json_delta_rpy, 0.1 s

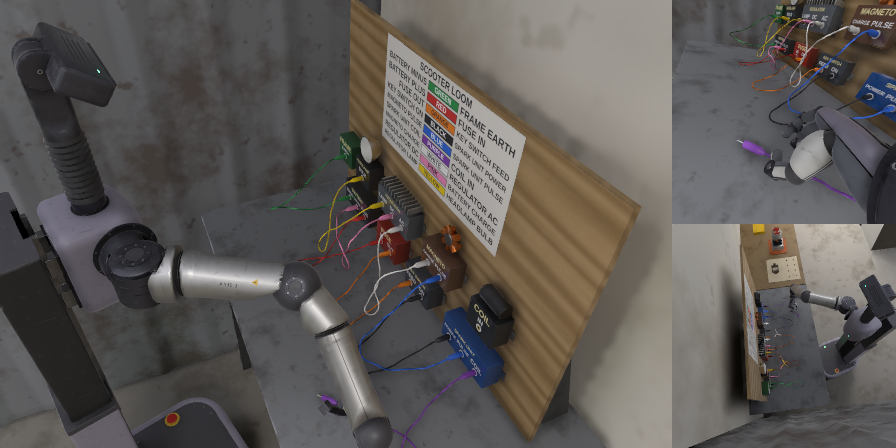R 332 -422 42, -19 56 -81, 90 42 7, 12, tips 15 22 90, 14 57 92, 6 36 62, -9 34 55. Base. Camera -59 -913 1062, 46 61 -65, 79 -61 0

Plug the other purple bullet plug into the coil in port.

{"arm": {"position": {"x": -4.5, "y": 11.1, "z": -10.9}, "rotation": {"roll": -0.3, "pitch": 0.4, "yaw": 0.6}, "grip": 0.14}}
